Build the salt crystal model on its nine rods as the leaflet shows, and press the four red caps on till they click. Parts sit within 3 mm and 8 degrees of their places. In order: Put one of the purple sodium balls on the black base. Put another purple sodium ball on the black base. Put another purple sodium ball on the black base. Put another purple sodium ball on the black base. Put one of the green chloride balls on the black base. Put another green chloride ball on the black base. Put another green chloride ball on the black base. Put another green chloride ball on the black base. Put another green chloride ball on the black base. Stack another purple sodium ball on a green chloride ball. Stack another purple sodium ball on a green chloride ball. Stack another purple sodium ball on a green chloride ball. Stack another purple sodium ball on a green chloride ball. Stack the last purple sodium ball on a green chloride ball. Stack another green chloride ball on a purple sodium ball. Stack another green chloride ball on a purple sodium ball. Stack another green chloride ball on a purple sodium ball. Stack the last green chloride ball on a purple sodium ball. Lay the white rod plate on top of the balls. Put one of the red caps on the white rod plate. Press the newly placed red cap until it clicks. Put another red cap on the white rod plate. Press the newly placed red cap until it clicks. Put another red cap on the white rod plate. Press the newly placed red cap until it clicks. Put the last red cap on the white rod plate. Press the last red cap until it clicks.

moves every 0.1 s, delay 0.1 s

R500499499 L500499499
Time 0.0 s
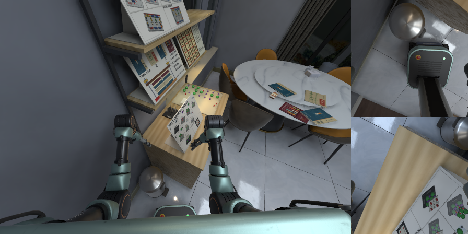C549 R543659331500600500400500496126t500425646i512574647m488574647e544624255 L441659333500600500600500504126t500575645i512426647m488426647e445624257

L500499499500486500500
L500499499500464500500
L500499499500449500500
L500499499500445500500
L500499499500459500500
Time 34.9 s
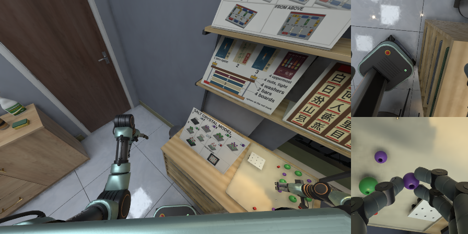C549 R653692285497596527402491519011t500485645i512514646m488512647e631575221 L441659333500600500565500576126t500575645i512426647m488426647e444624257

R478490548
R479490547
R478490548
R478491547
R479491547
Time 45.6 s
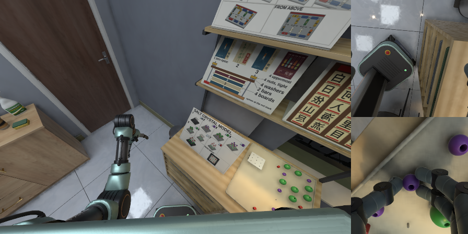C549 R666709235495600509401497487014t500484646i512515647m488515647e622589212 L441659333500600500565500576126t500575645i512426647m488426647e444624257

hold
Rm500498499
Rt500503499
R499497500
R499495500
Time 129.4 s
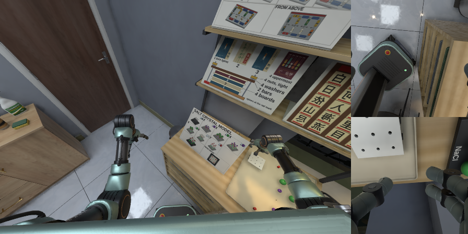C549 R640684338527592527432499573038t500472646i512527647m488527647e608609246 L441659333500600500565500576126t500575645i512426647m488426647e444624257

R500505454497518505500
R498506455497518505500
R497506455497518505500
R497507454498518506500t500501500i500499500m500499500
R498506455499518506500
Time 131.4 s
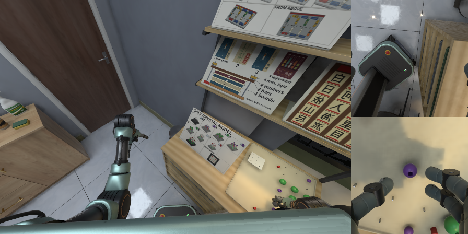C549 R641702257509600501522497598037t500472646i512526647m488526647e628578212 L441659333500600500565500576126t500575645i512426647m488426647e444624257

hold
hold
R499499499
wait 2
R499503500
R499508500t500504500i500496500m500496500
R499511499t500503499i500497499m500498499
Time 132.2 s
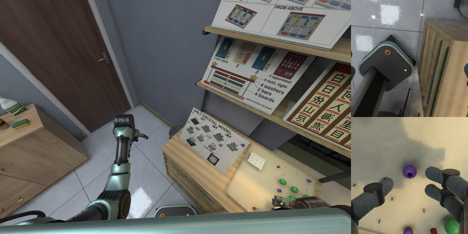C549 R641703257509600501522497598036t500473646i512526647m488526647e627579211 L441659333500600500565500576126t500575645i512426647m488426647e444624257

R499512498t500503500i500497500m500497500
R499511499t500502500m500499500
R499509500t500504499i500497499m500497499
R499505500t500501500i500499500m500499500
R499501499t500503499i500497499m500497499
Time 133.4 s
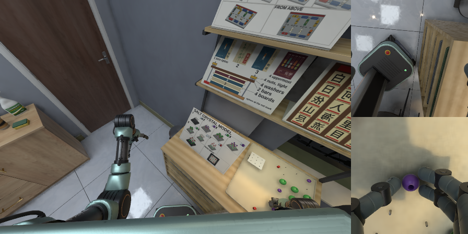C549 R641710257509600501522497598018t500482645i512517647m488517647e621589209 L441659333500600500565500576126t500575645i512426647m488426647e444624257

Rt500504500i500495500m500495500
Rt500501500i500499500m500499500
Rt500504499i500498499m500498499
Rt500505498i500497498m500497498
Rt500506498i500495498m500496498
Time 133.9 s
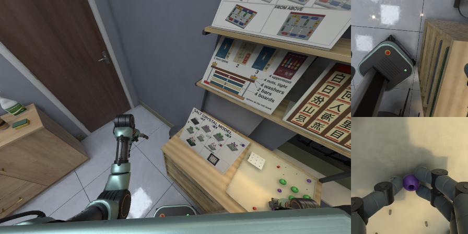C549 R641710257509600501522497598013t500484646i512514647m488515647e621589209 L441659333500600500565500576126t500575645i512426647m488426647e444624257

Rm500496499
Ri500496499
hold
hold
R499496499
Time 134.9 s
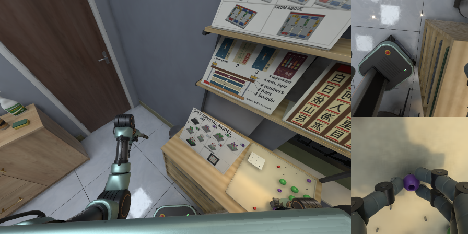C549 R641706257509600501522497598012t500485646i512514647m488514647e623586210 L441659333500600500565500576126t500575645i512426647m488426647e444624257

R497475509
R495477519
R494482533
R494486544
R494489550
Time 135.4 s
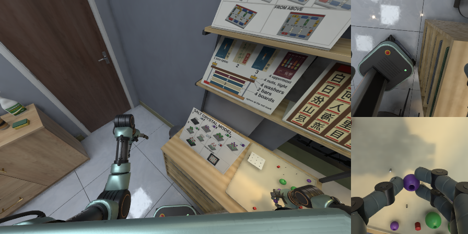C549 R640695268509600501522497598012t500485646i512514647m488514647e631574217 L441659333500600500565500576126t500575645i512426647m488426647e444624257

R495490551
R495490551
R496490551
R497490552
R498490553
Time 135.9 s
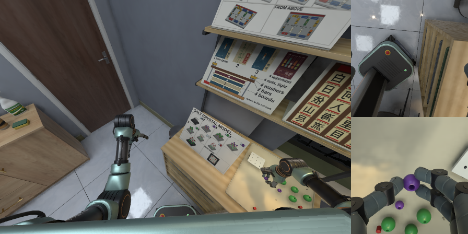C549 R638691297509600501522497598012t500485646i512514647m488514647e624591226 L441659333500600500565500576126t500575645i512426647m488426647e444624257

R499490552
R499490550
R498491545
R498493536
R499494527
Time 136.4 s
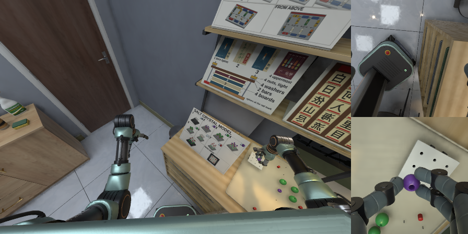C549 R637686323508600501522498598012t500485646i512514647m488514647e612605247 L441659333500600500565500576126t500575645i512426647m488426647e444624257

R499495518
R499497508
hold
hold
hold
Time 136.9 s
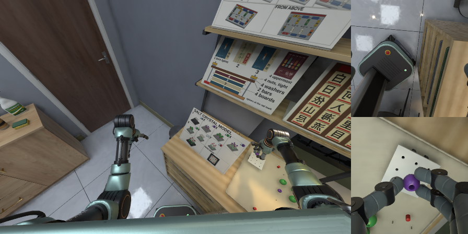C549 R637685330509600501522497598012t500485646i512514647m488514647e608607256 L441659332500600500565500576126t500575645i512426647m488426647e444624256

L499500499
R499498499e501502500 L499502499e500503501
Re502505499 L499505499e500506501
Re503506498 L499507499e500508501
Re504507498 L499508499e500509501
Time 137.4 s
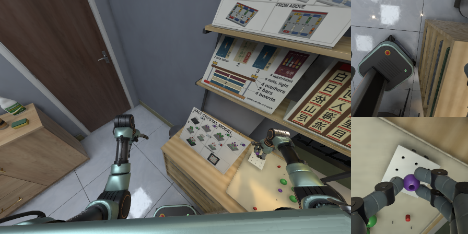C549 R637684330509600501522497598012t500485646i512514647m488514647e609606256 L441659333500600500565500576126t500575645i512426647m488426647e444623257

Re505508498 L499510499e500511501
R499498499e506509497 L499513499e500513501
Re506510497 L499514499e500515501
Re507511497 L499516499e500517501
Re508511497 L499517499e500518501
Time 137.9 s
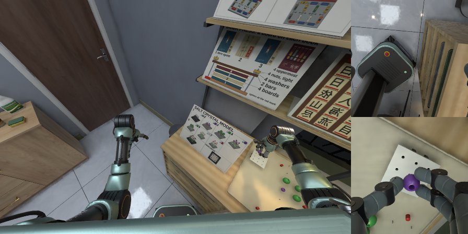C549 R638676330509600501522497598012t500485646i512514647m488514647e612603254 L441659333500600500565500576126t500575645i512426647m488426647e444623257

Re508512497 L499518499e500519501
Re509512498 L499519499e500520501
Re508512498 L499520499e500520501
Re508511498 L499521499e500520501
Re508511499 L499521499e500520500
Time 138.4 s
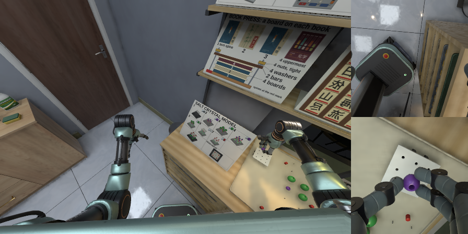C549 R637665330509600501522497598012t500485646i512514647m488514647e616599252 L441659333500600500565500576126t500575645i512426647m488426647e444623257

Re508511499 L499522499e500520500
Re508510499 L499522499e500520500
Re508511500 L499522499e500521500
Re508511500 L499521499e500521501
Re507510500 L499520499e500521501
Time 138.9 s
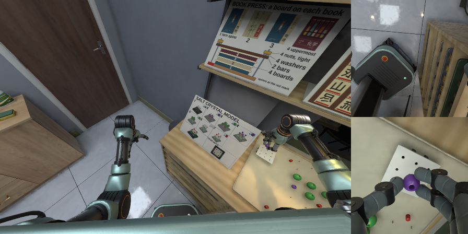C549 R637654330509600501522497598012t500485646i512514647m488514647e621593251 L441660333500600500565500576126t500575645i512426647m488426647e444623256

Re507510500 L499519499e500520501
Re507510500 L499518499e500520501
R499499498e507510501 L499517499e500520502
Re506510501 L499515499e500520502
Re505509501 L499513499e500517502
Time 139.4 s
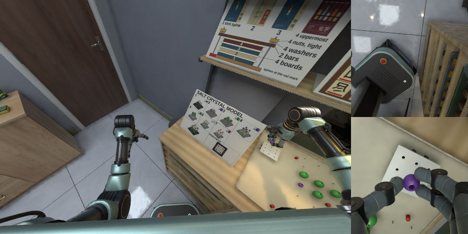C549 R638643330509600501522497598012t500485646i512514647m488514647e626587250 L441659333500600500565500576126t500575645i512426647m488426647e444623257

Re503508501 L500513499e500514501
Re502506501 L500511499e500511501
R499499499e501506501 L499509499e500509501
Re501505501 L499507499e500507501
L499505499e500505501
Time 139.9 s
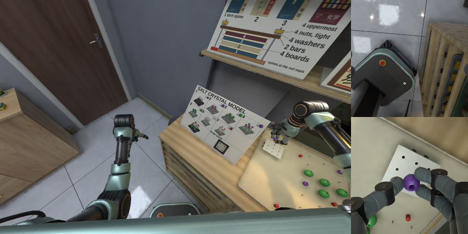C549 R638636330509600501522497598012t500485646i512514647m488514647e628583250 L441658333500600500565500576126t500575645i512426647m488426647e444623257

hold
hold
hold
hold
R499499505
R499498512
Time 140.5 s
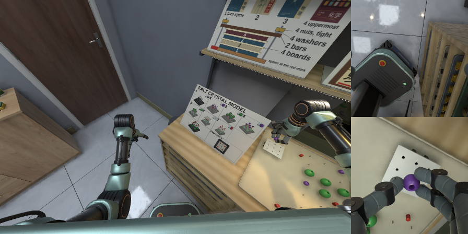C549 R638635331509600501522497598012t500485646i512514647m488514647e629582250 L441658333500600500565500576126t500575645i512426647m488426647e444624257

R498497523
R496496533
R493495542
R491495549
R488496552 L499500499
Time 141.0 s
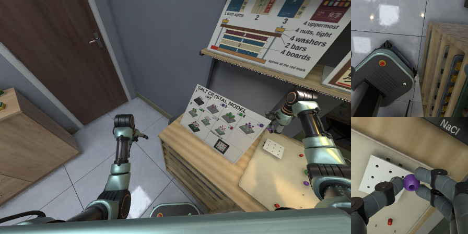C549 R636634348508600501522497598012t500485646i512514647m488514647e616593268 L441658333500600500565500576126t500575645i512426647m488426647e444624257

R486497551501501498500i500498499m500495498
R486498546
R487499540501500499500
R490501529
R493502519
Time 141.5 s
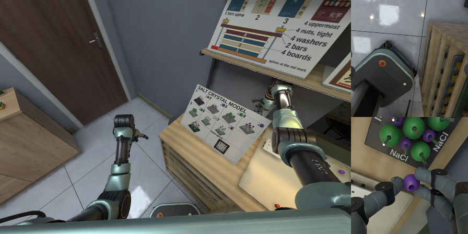C549 R629633373508600501522498598012t500485646i512514646m488514647e597583296 L441659332500600500565500576126t500575645i512426647m488426647e444624256

R498502507
R499499501i500498500m500496499
Rt500504499
hold
R499500499
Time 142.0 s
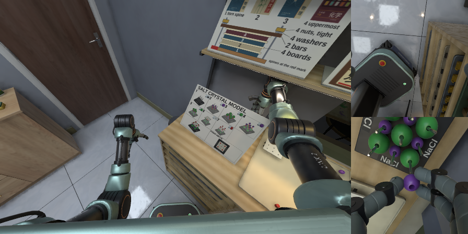C549 R628634376509600501522497597012t500485646i512514647m488514647e593577301 L441659332500600500565500576126t500575645i512426647m488426647e444624256

R499503499t500504498
R498505498
R498506498
R499506498
R499507498
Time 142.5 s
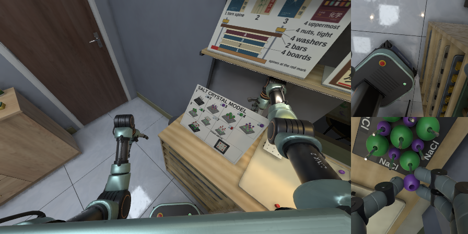C549 R628637376509600501522497597012t500485645i512514647m488514647e593577302 L441659332500600500565500576126t500575645i512426647m488426647e444624256

R499509498
R499509498
R499508498
hold
R499500498t500503499m500497499
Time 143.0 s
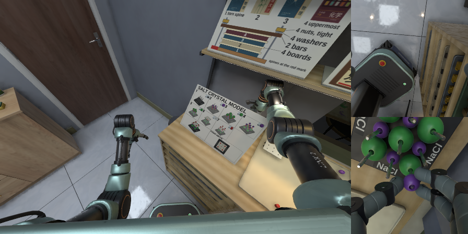C549 R628642376509600501522497597012t500485645i512514647m488514647e592577302 L441659332500600500565500576126t500575645i512426647m488426647e444624256

Rt500501500i500499500m500499500
Rt500499500i500501500m500501500
Rt500498500i500502500m500502500
Rt500497500i500504500m500503500
Rt500496500i500505500m500504500
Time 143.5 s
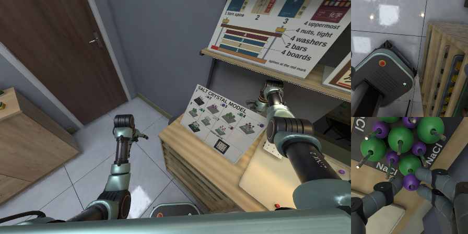C549 R628642376509600501522497597015t500483646i512515647m488516647e592577302 L441659332500600500565500576126t500575645i512426647m488426647e444624256

Rt500497500
hold
R499497498
R499490498
R500482497
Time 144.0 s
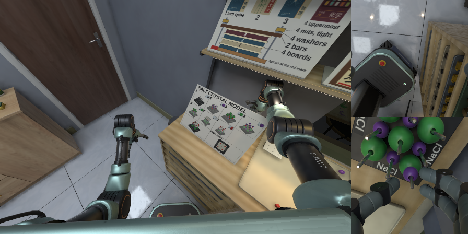C549 R628642376509600501522497597023t500480646i512520647m488520647e592577302 L441659332500600500565500576126t500575645i512426647m488426647e444624256

R507478491
R517480482500500499500t500499500m500500499
R528488473
R537495466500501499500t500499500m500501500
R540499463500502498500i500501499m500501500
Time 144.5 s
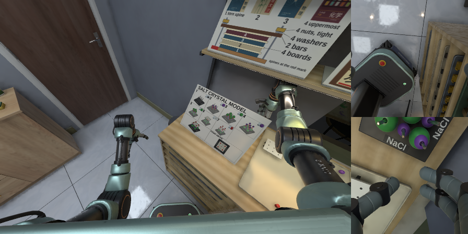C549 R638634368510599501522496597023t500479646i512520647m488519647e599582296 L441659332500600500565500576126t500575645i512426647m488426647e444624256

R541500463500503497500t500498500i500502499m500502500
R542500464500503497500
R543500465500502498500t500498500i500502500m500502500
R543501467500502498500
R543501468500502497500t500499500i500501500
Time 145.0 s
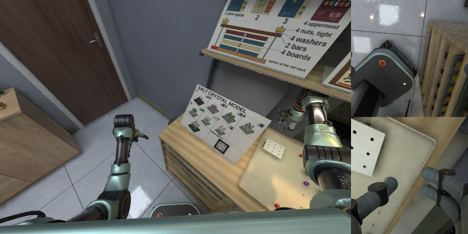C549 R661635349515599501526495596028t500477646i512522646m488522647e614585280 L441659332500600500565500576126t500575645i512426647m488426647e444624257

R538501472501502497500m500501500
R532501476501502497500
R523500482
R514499488500501499500
R507499494
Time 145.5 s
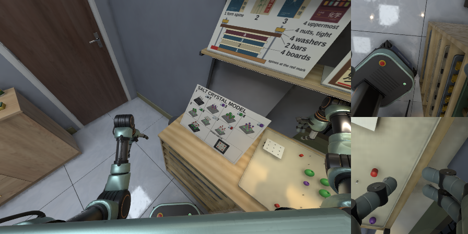C549 R679636337519598501529494595029t500476646i512522646m488523647e621581271 L441659333500600500565500576126t500575645i512426647m488426647e444624257

hold
hold
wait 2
L500502499
Re500504502 L499505499e500505501
R499497499e501506502 L499507499e500509501
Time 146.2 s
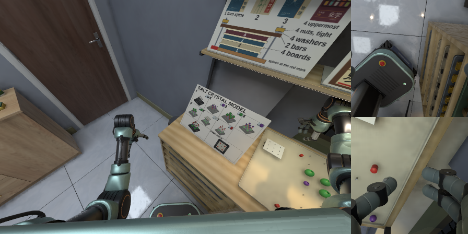C549 R680636336519598501530493595029t500476646i512522646m488523647e622580271 L441659333500600500565500576126t500575645i512426647m488426647e444624257

Re501508501 L499509499e500511502
R499497499e501508501 L499511499e500512501
Re501510501 L499513499e500514501
Re502511501 L499515499e500516501
Re502513502 L500517499e501518502
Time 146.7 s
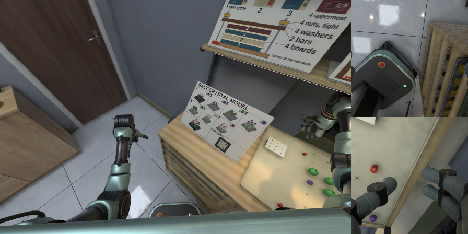C549 R680630336519598501530493595029t500476646i512522646m488523647e623579271 L441659333500600500565500576126t500575645i512426647m488426647e444624257

Re502513503 L500518499e501519501
Re501513503 L499519500e500519501
Re501513503 L499520500e500519501
Re501513504 L499521499e500520500
Re500514504 L499521499e500520500
